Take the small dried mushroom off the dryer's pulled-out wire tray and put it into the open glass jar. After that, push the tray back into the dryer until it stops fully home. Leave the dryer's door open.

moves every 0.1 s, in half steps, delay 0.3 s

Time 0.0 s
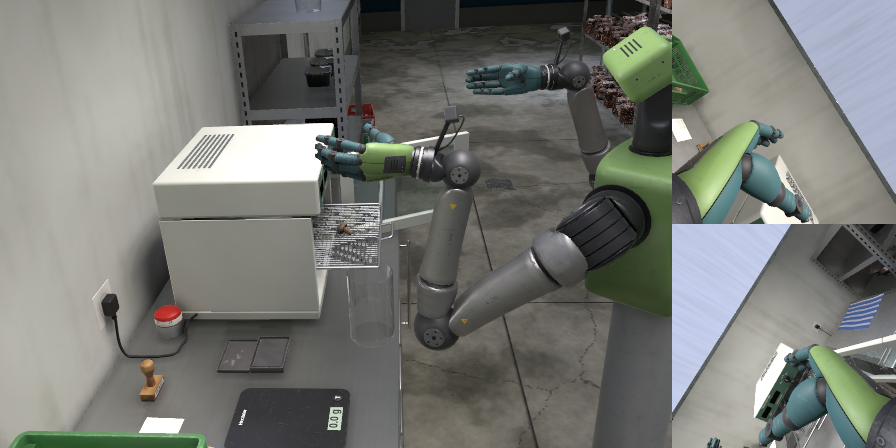C526 R584592638422493438437510577096t515488623i521606624m504606625r487607622l472604602e673671660 L497591539437483576577502564096t515512623i521394624m504394625r487393622l472396602e537685516

hold
R491508496504500497500t500506501i500494501m500494500r500494500l500496502
R480518490507502494500t500511501i500489501m500488500r500488500l500491504
R466532484512504489500t500511501i500488501m500488500r500488500
R455542479517504484500t500505500i500495500m500495500r500495500l500496502
R442552475521506481500t500505500i500496500m500495500r500495500l501496502
R435558470523506481500t500505500i500498500m500499500
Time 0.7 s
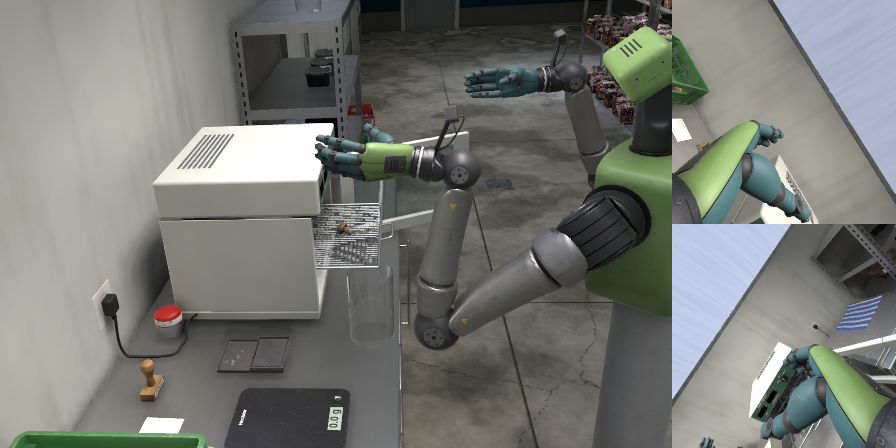C526 R581595637421497438438509578085t515497624i521596626m504597625r488597622l472598605e672671660 L497591539437483576576502564096t515512623i521394624m504394625r487393622l472396602e537685516

R432562469522506479500t500515501i500493501m500496500
R430562469524508479500t500504500i500499500m500499500
R430562467524508479500t500497500m500499500
R430562467524506479500
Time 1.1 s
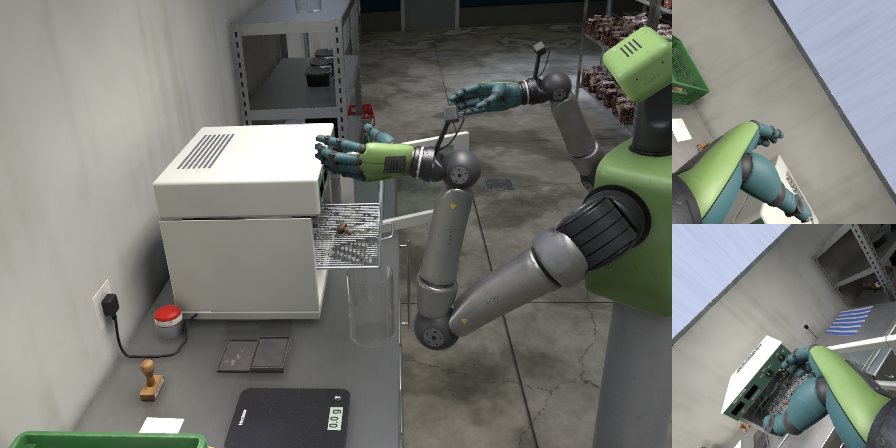C526 R566609630420521443443504582069t515506625i521590626m504592625r488591622l473593608e664669660 L497591539437483576576502564096t515512623i521394624m504394625r487393622l472396602e537685516

R432562469524506479500
R430564467524508479500
R430564467522508479500
R430562467522506479500
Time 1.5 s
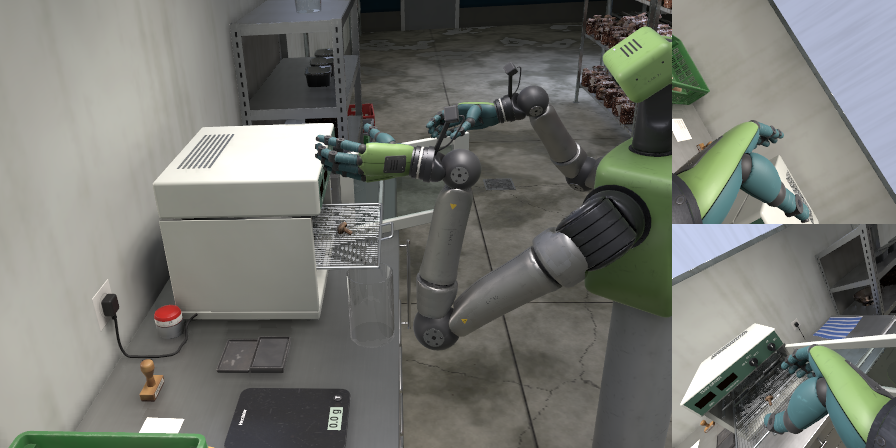C526 R551624624423543453447497585071t515504625i521590626m504591625r488591622l473592608e652666657 L497591539437483576576502564096t515512623i521394624m504394625r487393622l472396602e537685516

R430562467524506479500e436478474
R430564465524508479500e435476470
R428564466524508479500
R428562468524506479500
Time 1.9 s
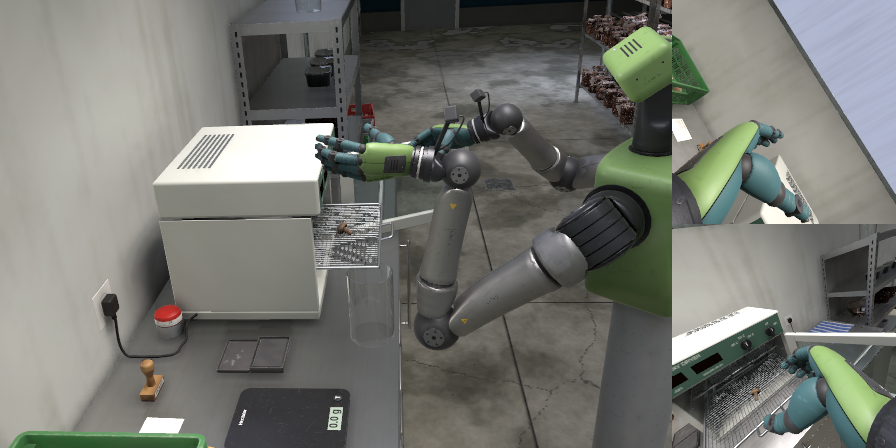C526 R538636618428560464450491586072t515504625i521590626m504591625r488591622l473592608e642664653 L497591539437483576576502564096t515512623i521394624m504394625r487393622l472396602e537685516

R427562472524506479500
R426560478524508479500
R429554484522506479500e441474453
R438544488519504482500e451466459
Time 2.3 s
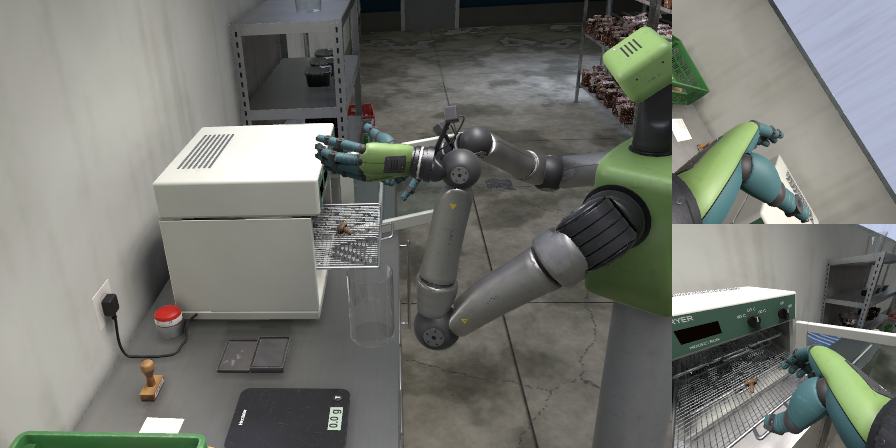C526 R522651611438576481452483586072t515504625i521590626m504591625r488591622l473592608e628660646 L497591539437483575576502564096t515512623i521394624m504394625r487393622l472396602e537685516

R454532493514504487500e463464471
R467522499509504492500e476468481
R480514500505502497500e486476491
R488506500e494482499
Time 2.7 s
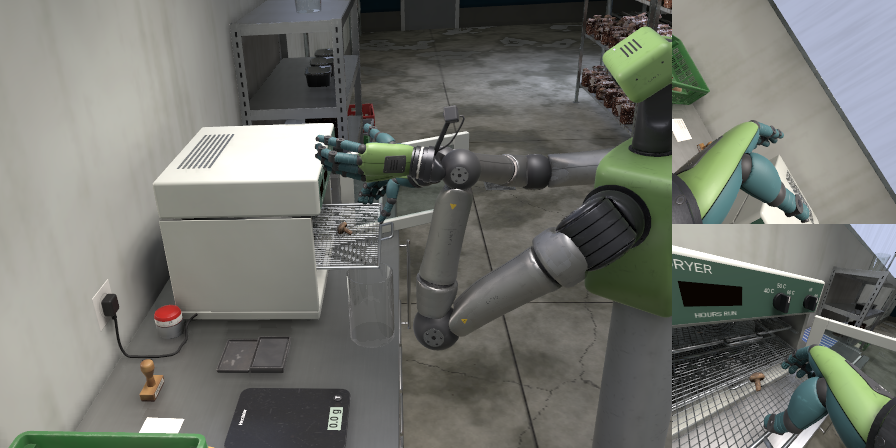C526 R508663608450587497452476585072t515504625i521590626m504591625r488591622l473592608e613652634 L497591539437483575576502564096t515512623i521394624m504394625r487393622l472396602e537685516

Re498488500
R500500500
hold
hold
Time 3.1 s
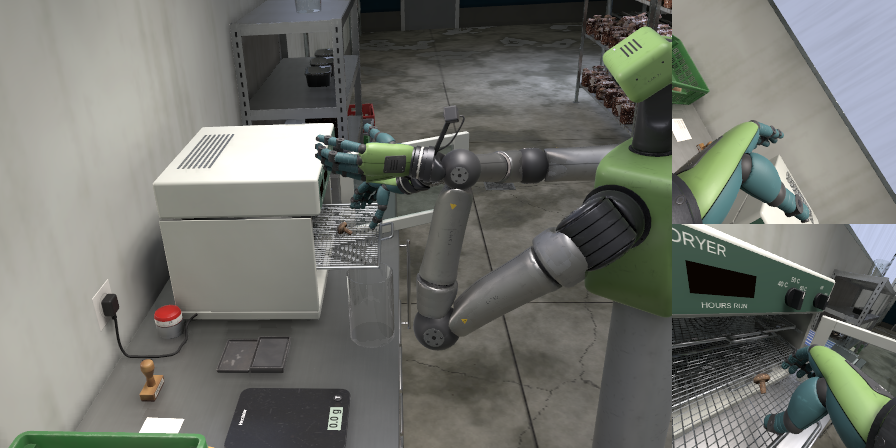C526 R505665609451587500453474584072t515504625i521590626m504591625r488591622l473592608e611648633 L497591539437483576576502564096t515512623i521394624m504394625r487393622l472396602e537685516

R496502501t500499500l500498501
R487506505t500503500i500496500m500495500r500495500l500491501e495486497
R473512510l500492501e491472496
R462518512i500496500m500495500r500495500l500495500e485470489
R457522511t500503500i500496500m500495500r500495500l500495500e482474481
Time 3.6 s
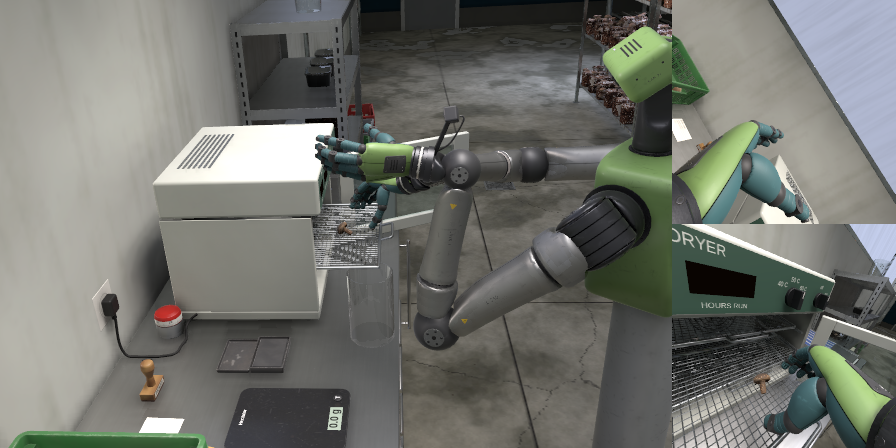C526 R504665609451587500453474584072t515503625i521590626m504591625r488591622l473592608e611648633 L497591539437483576577502564096t515512623i521394624m504394625r487393622l472396602e537685516

R462526506t500503500i500496500m500495500r500495500l500495500e481476477
R470526502500500500500t500503500i500496500m500495500r500495500l500495500e483482479
R477522499t500503500i500495500m500495500r500495500l500495500e488492480
R485516497t500503500i500495500m500495500r500495500l500495500
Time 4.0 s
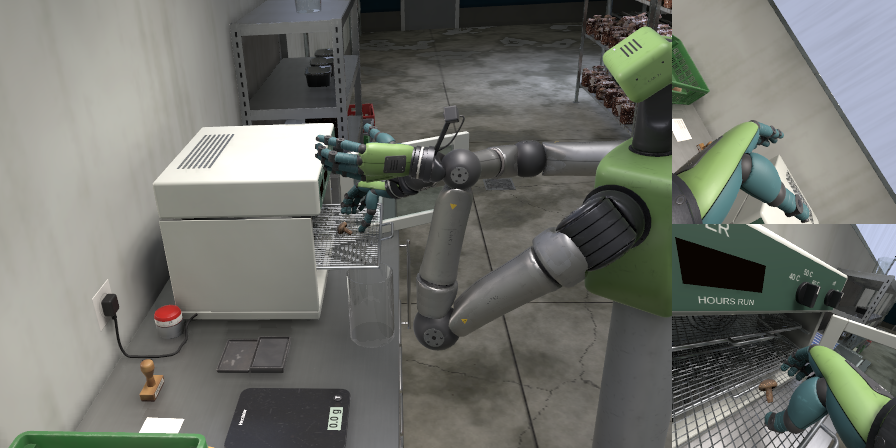C526 R497669611451587500453474584063t515507625i521585626m504584625r488584622l473583609e608643630 L497591539437483576576502564096t515512623i521394624m504394625r487393622l472396602e537685516

R493510497t500504500i500495500m500495500r500495500l500495500
Rt500504500i500495500m500495500r500495500l500495500
R498510500t499505500i500494500m500495500r500495500l500495500
Rt499505500i500494500m500495500r500495500l500495500
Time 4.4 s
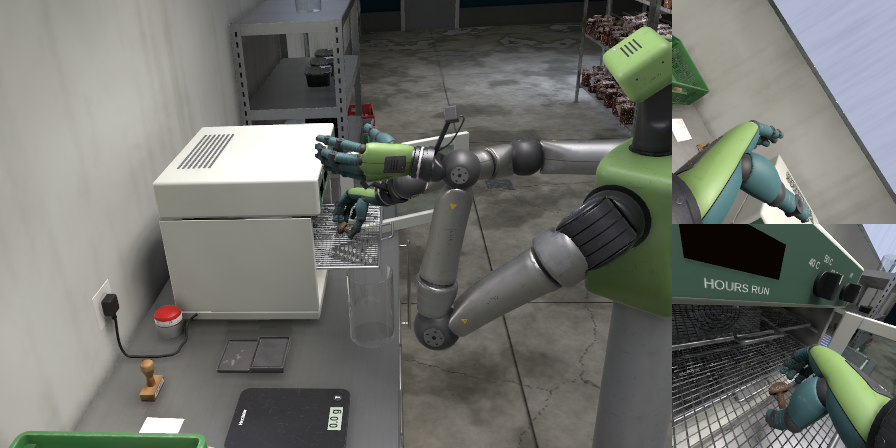C526 R492673611451587499453474584053t515511625i521579626m504578625r488578622l473575609e606640627 L497591539437483576576502564096t515512623i521394624m504394625r487393622l472396602e537685516

Rt499505500i500494500m500495500r500495500l500495500
R499508504t498505500i500494500m500495500r500495500l500495500
R501508504t498505500i500494500m500495500r500495500l500495500
R500508502t498505500i500494500m500495500r500495500l500495500
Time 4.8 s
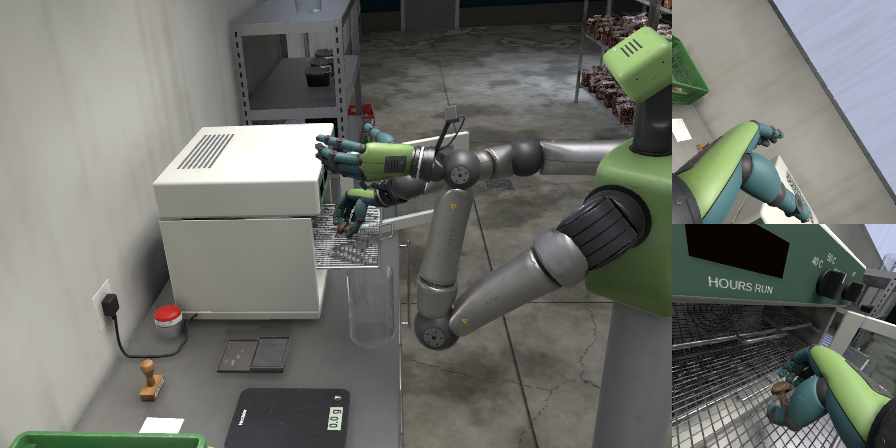C526 R492674610451587499453475584041t517516625i521572626m504571625r488571622l473569609e605640626 L497591539437483576577502564096t515512623i521394624m504394625r487393622l472396602e537685516

Rt498506500i500494500m500495500r500495500l500495500
R500504502t498506500i500494500m500495500r500495500l500495500
Rt498506500i500494500m500495500r500495500l500495500
Rt498506500i500494500m500494500r500495500l500495500
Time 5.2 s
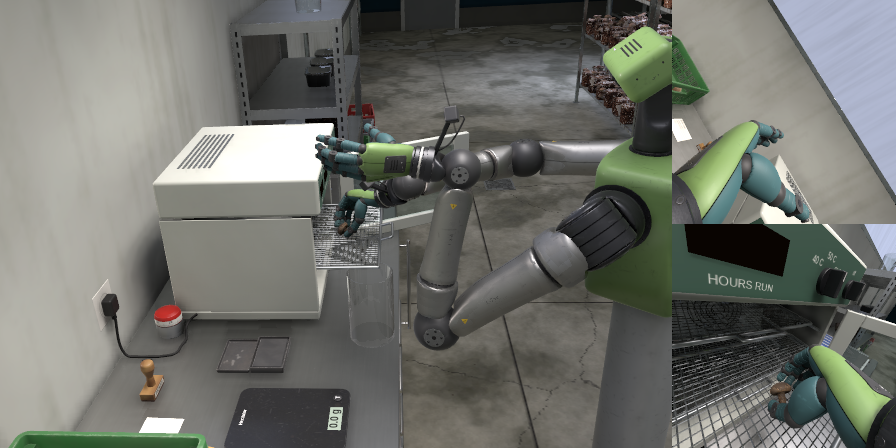C526 R492674610451587499453474584026t517523625i521563626m504564625r488564622l472562609e605641626 L497591539437483576577502564096t515512623i521394624m504394625r487393622l472396602e537685516

Rt498503499i500498499m500499499r500494500l500498500
Rt499507498i500496498m500498498r500495500
R500504502t499512497i500495498m500497498r500497500
Rt501513497i500494498
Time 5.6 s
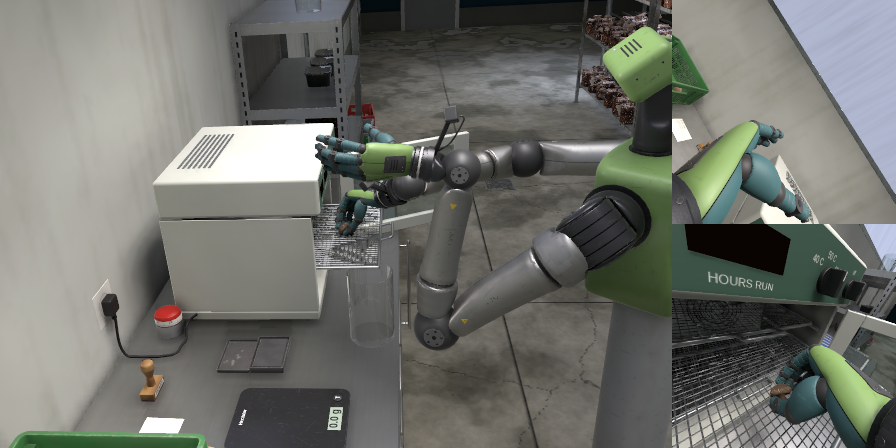C526 R492674610451587499453474584017t517527625i521558626m504560626r488558622l472555609e605641626 L497591539437483576577502564096t515512623i521394624m504394625r487393622l472396602e537685516

Rt501512497
Rt501512497i499493498m500494498r500497499l500499500
R502504500
R508494500502494500500
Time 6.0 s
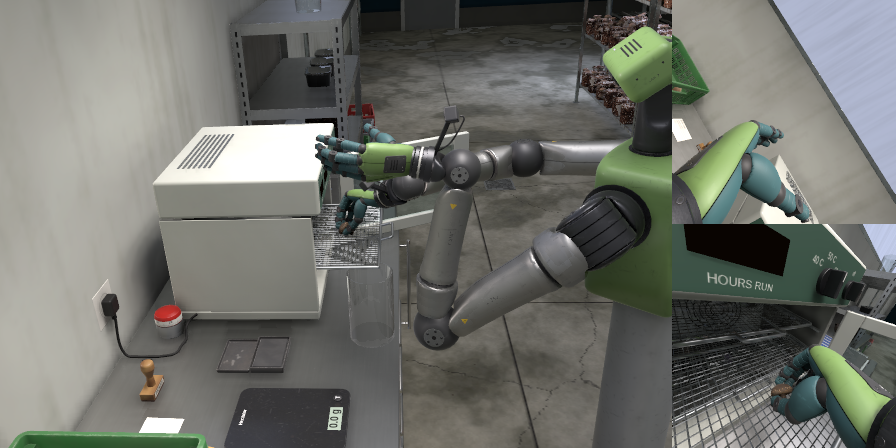C526 R491674611451587500453474584015t516529624i522558626m504561626r488555622l472556609e605641626 L497591539437483576577502564096t515512623i521394624m504394625r487393622l472396602e537685516

R514484499504486499500
R519472494506480501500
R520466488507476503500t500508498i500495498m501495498
R513466475509470502500
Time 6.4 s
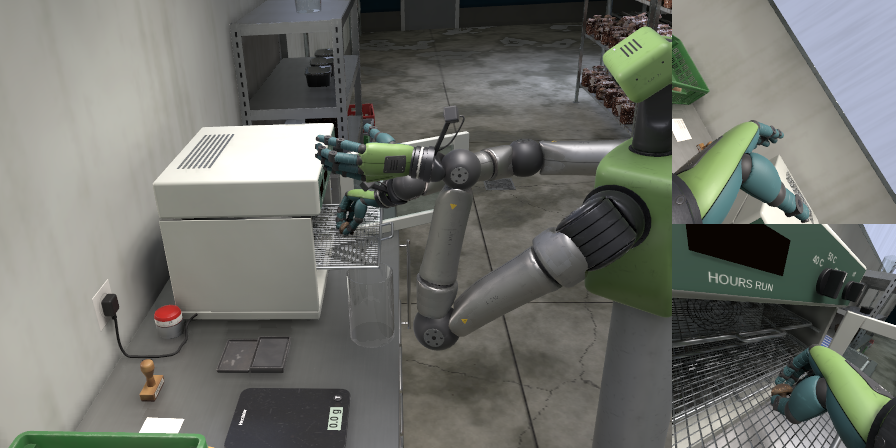C526 R492674611452587500451473583014t516530624i521557626m503561626r488553621l472555609e606641627 L497591539437483576577502564096t515512623i521394624m504394625r487393622l472396602e537685516

R505468464511468502500e510476518
R500474451513466502500t501508498
R499480445513466502500
R499486443510466500500
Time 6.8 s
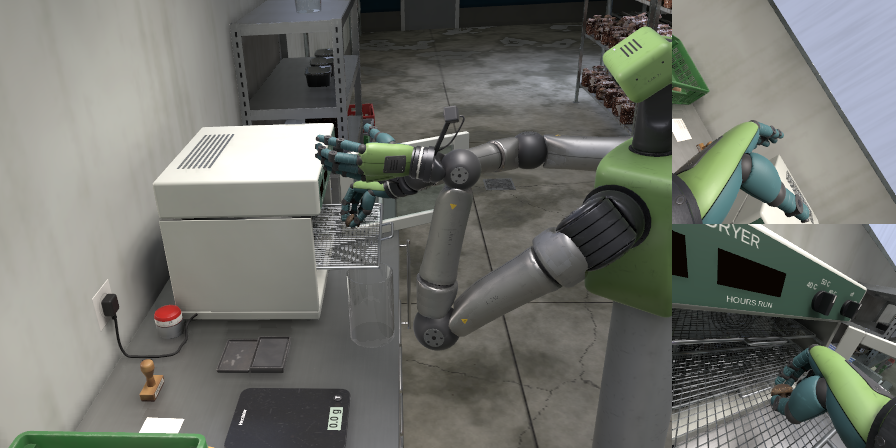C526 R496666607451587495436468569014t516529624i522557625m504561626r488552621l472555609e611637635 L497591539437483576577502564096t515512623i521394624m504394625r487393622l472396602e537685516

R500488441510466500500
R502490440511466502500
R504494442511468502500
R509496443511468502500e498486498
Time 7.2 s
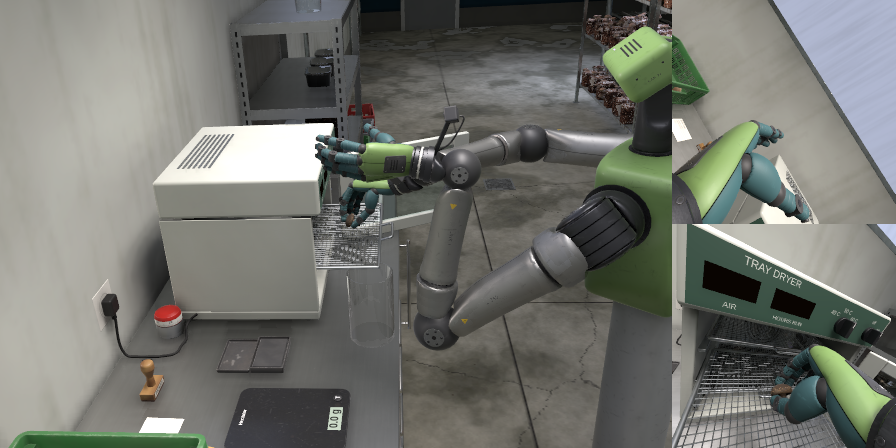C526 R495662595452587490421462548014t517529624i522557625m504560626r488552621l472555609e611634635 L497591539437483576577502564096t515512623i521394624m504394625r487393622l472396602e537685516

R510498441511466502500e498484498
R512500440511466502500e497486496
R512502440511466502500e497488495
R512502440511466502500e494486493
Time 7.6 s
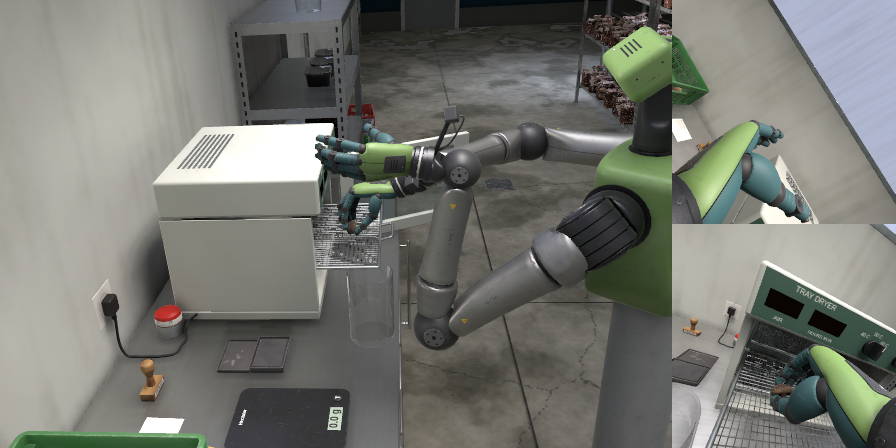C526 R497661582454588486412458523014t517529624i522557625m504560626r488552621l472555609e610631634 L497591539437483576577502564096t515512623i521394624m504394625r487393622l472396602e537685516

R513502442511466502500e494482489
R513502442511466502500
R513502442511466502500e491492484
R512504440511468502500e488502482
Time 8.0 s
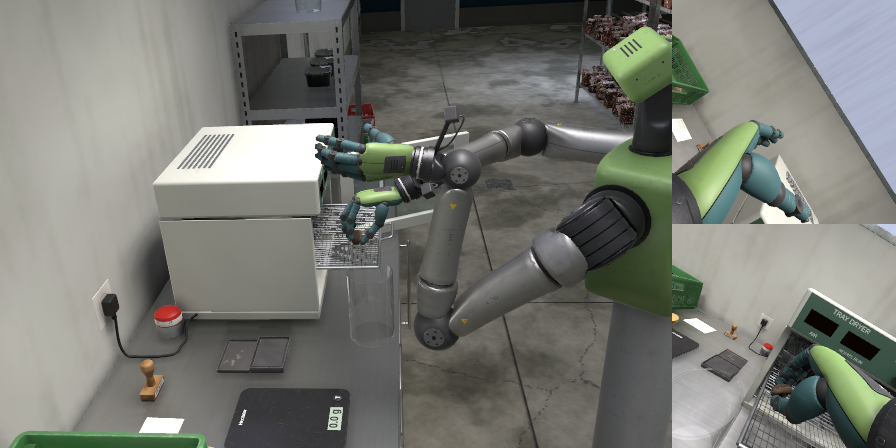C526 R500662568457589482410456497014t517529624i522557625m504560626r488552621l472555609e609628632 L497591539437483576577502564096t515512623i521394624m504394625r487393622l472396602e537685516

R511502443511468502500e488496480
R510502447510470500500e488498480
R510500457508476500500e488508482
R508500468506482501500
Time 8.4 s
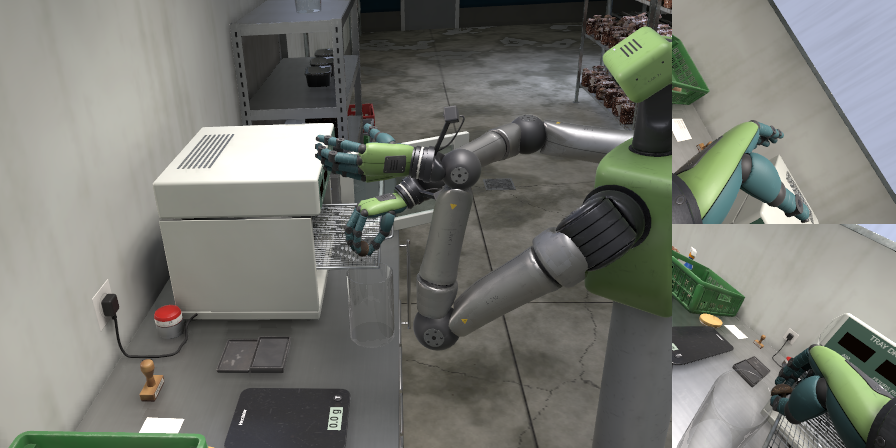C526 R502662557460589480414456474014t517529624i522557625m504560626r488552621l472555609e607627630 L497591539437483576576502564096t515512623i521394624m504394625r487393622l472396602e537685516

R504502481504488501500
R502502487
R502500491500498500500
hold
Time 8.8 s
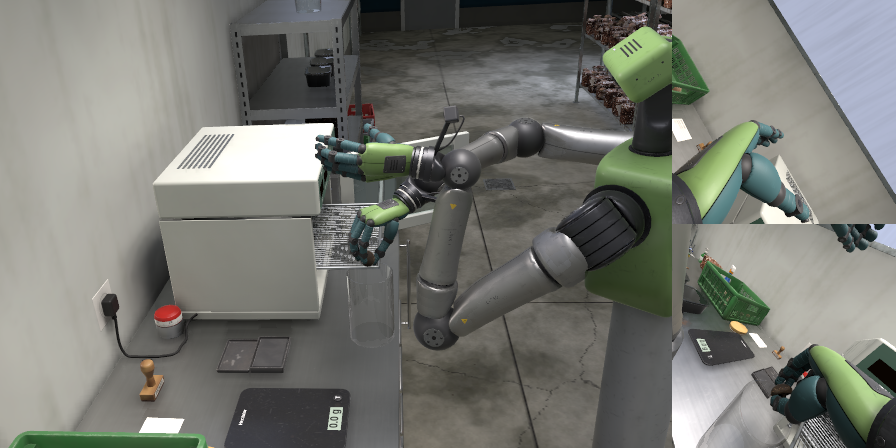C526 R504662547463591479421458455014t517529624i522557625m504560626r488552621l472555609e604627625 L497591539437483576576502564096t515512623i521394624m504394625r487393622l472396602e537685516

hold
hold
R500508500
R500516500
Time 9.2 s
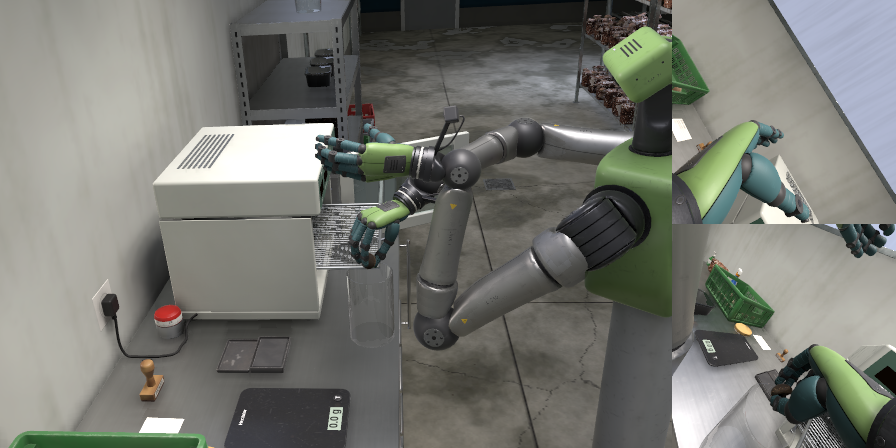C526 R505662546464591478422458453014t517529624i522557625m504560626r488552621l472555609e604627625 L497591539437483576577502564096t515512623i521394624m504394625r487393622l472396602e537685516

R500522502
R500526502
R500528502
R500528502
R500522502
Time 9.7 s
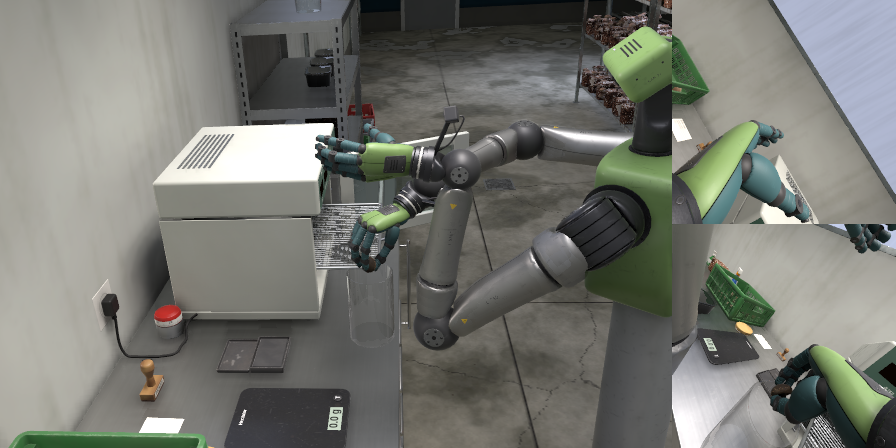C526 R505666546464591478422458453014t517529624i522557625m504560626r488552621l472555609e604630625 L497591539437483576577502564096t515512623i521394624m504394625r487393622l472396602e537685516

R500514500e500520500
R500508500
hold
hold
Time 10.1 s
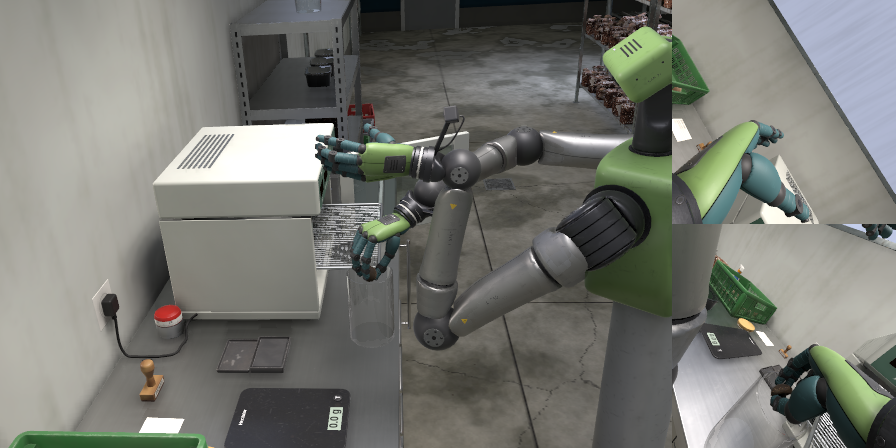C526 R505671546464591478422458453014t517529624i522557625m504560626r488552621l472555609e604634625 L497591539437483576577502564096t515512623i521394624m504394625r487393622l472396602e537685516

Rt502509498i499496499
Rt501507498i499497499m500496498
R500498500t500502500i500499500m500499500
R500494500t499499500i501500500m500501500r500501500l500501500
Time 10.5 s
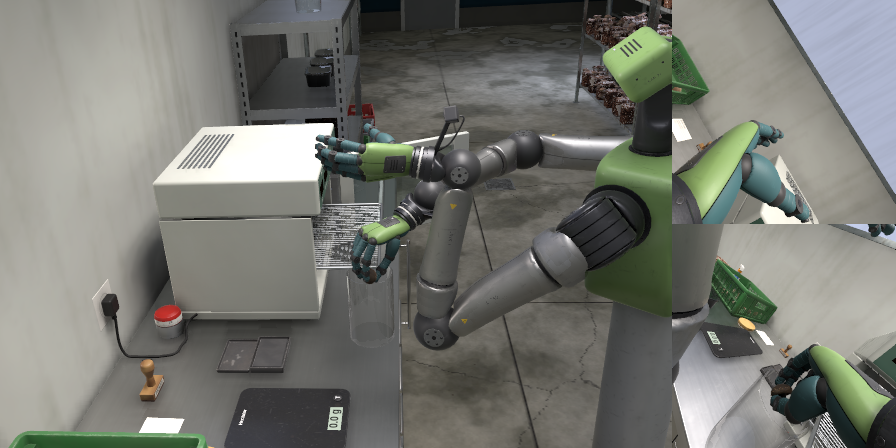C526 R505672546464591478422458453014t517529624i522557625m504560626r488552621l472555609e604635625 L497591539437483576577502564096t515512623i521394624m504394625r487393622l472396602e537685516

R500492500t499499500i500501500m500502500r500502500l500502500
R500492500t500498500i500502500m500502500r500503500l500503500
Rt500498500i500503500m500503500r500503500l500503500
Rt500495500i500507500m500506500r500507500l500507500
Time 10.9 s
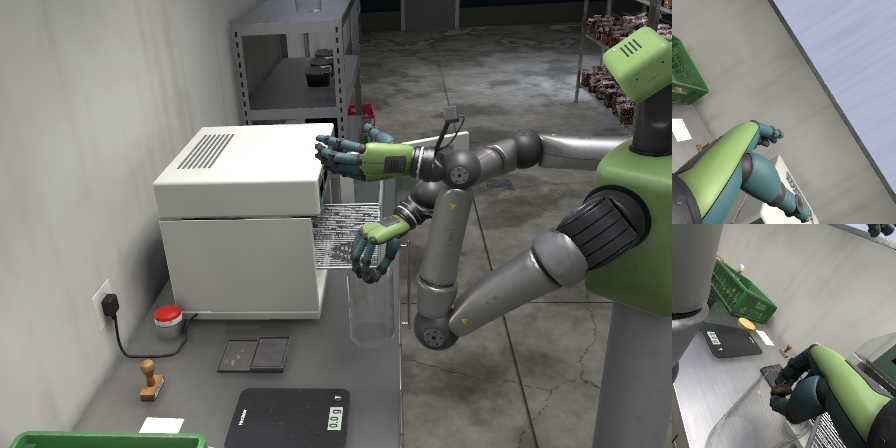C526 R505671546464591478422458453016t517528625i522558626m504561626r488553621l472555609e604635625 L497591539437483576577502564096t515512623i521394624m504394625r487393622l472396602e537685516

Rt499491500i500514500m500511500r500517500l499515500
Rt499493500i500513500l500513500
Rt499497500r500512500l500511500
Ri499503500l501507500
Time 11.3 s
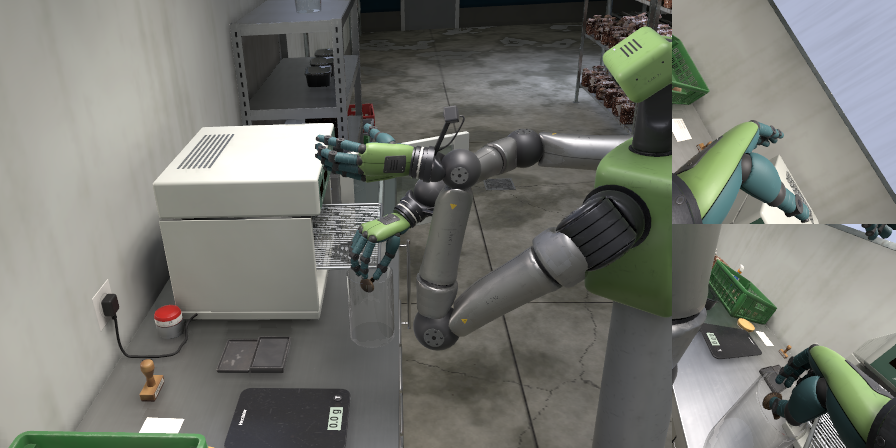C526 R505670546464591478422458453026t517524625i522564626m504567626r488559621l472562609e604634625 L497591539437483576577502564096t515512623i521394624m504394625r487393622l472396602e537685516

hold
hold
hold
hold
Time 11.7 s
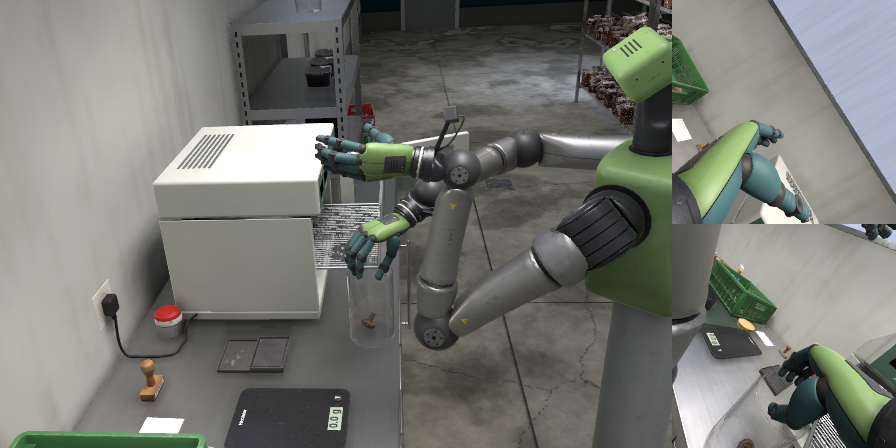C526 R505670546464591478422458453040t516519625i521574626m504574626r488574621l472576609e604634625 L497591539437483576577502564096t515512623i521394624m504394625r487393622l472396602e537685516

hold
hold
hold
hold
